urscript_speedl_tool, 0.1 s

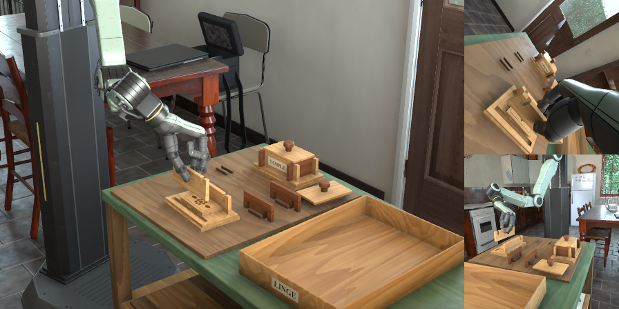R -103 790 1718, 19 93 -31, 81 3 58, 4, tips 20 43 148, 31 66 150, 9 66 150, -14 52 68. Base. Camera 913, 0 39 92, 100 0 0

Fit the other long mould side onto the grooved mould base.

speedl(in_tool([-0.008, -0.025, 0.070, 0.03, -0.05, 0.03]), a=5)
rq_move(255)
set_thumb([0.000, 0.000, 0.000])
set_index([0.000, 0.000, 0.000])
set_middle([0.000, 0.000, 0.000])
set_ring([0.000, 0.000, 0.000])
set_base([0.000, 0.000, 0.00])
